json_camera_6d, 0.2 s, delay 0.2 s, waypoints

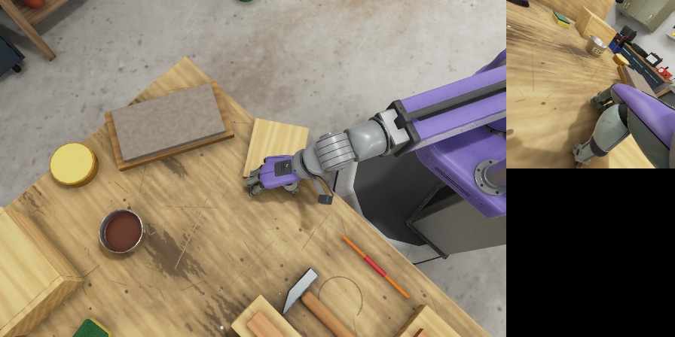R 48 56 1008, -3 39 92, -100 -1 -3, 82, tips 13 1 123, 21 98 121, 4 98 123, -12 100 119, -16 29 73. Camera 999, 1 -29 -96
{"arm": {"position": [0.048, 0.056, 1.008], "rotation": [0.006, 0.922, -0.387, -1.000, -0.006, -0.030], "gripper": 0.082, "thumb": [0.013, 0.001, 0.123], "index": [0.021, 0.098, 0.121], "middle": [0.004, 0.098, 0.123], "ring": [-0.012, 0.100, 0.119], "little": [-0.016, 0.029, 0.073]}}

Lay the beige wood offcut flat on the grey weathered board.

{"arm": {"position": [0.052, 0.049, 1.010], "rotation": [0.022, 0.930, -0.368, -0.999, 0.011, -0.033], "gripper": 0.085, "thumb": [0.016, -0.002, 0.122], "index": [0.021, 0.098, 0.121], "middle": [0.004, 0.098, 0.123], "ring": [-0.012, 0.097, 0.120], "little": [-0.016, 0.029, 0.073]}}
